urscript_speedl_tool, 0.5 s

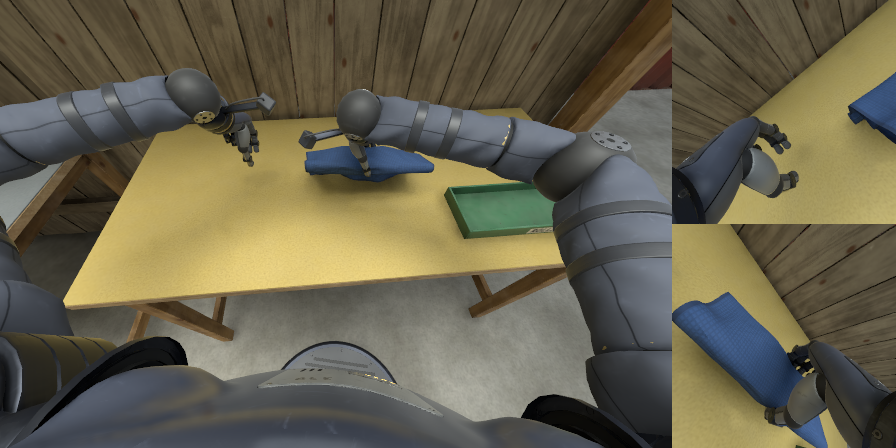R 74 400 469, 31 95 5, -8 -3 100, 65, tips 16 6 124, 21 86 125, 4 86 125, -13 85 122, -27 82 109. L -210 381 468, 0 100 0, 8 0 -100, 34, tips 15 -22 124, 23 -72 125, 6 -71 125, -10 -40 66, -22 -39 60. Base. Camera 1314, 0 83 56, 100 0 0

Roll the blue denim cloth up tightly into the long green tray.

speedl(in_tool([-0.007, -0.001, -0.022, 0.00, 0.00, 0.00]), a=5) # right
rq_move(122) # right
set_thumb([0.000, 0.000, 0.000]) # right
set_index([0.000, 0.000, 0.000]) # right
set_middle([0.000, 0.000, 0.000]) # right
set_ring([0.000, 0.000, 0.000]) # right
set_little([0.000, 0.000, 0.000]) # right
speedl(in_tool([0.000, 0.000, 0.000, 0.00, 0.00, 0.00]), a=5) # left
rq_move(164) # left
set_thumb([0.000, 0.000, 0.000]) # left
set_index([0.000, 0.000, 0.000]) # left
set_middle([0.000, 0.000, 0.000]) # left
set_ring([0.000, 0.000, 0.000]) # left
set_little([0.000, 0.000, 0.000]) # left
set_base([0.000, 0.000, 0.000])
